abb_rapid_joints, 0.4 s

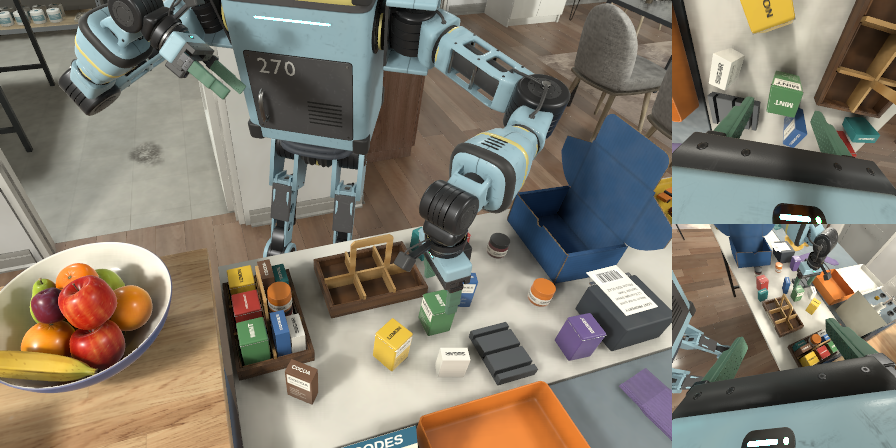R joints 73 36 -35 129 -86 78 -29, 351 -43 394, 8 81 -58, 91 18 38, 110. L joints 87 56 -85 87 -102 87 -28, 487 403 115, -5 10 -99, -86 -51 -1, 80. Torso joints 500. Base. Camera 1069 342 786, -71 -18 -68, -25 97 1
T_ROB_R: MoveAbsJ [72.6,35.5,-35.3,129.1,-86.2,78.1,-29.0], vmax, fine, tool0;
T_ROB_R: g_MoveTo 110.0;
T_ROB_L: MoveAbsJ [86.6,56.5,-85.1,87.2,-101.5,87.1,-27.9], vmax, fine, tool0;
T_ROB_L: g_MoveTo 80.3;
Set_torso [500.1];
Set_base [0.0,0.0,0.0];

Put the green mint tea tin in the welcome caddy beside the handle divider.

T_ROB_L: MoveAbsJ [84.3,55.6,-85.8,85.5,-102.7,84.7,-28.8], vmax, fine, tool0;
Set_base [0.1,-0.1,0.0];
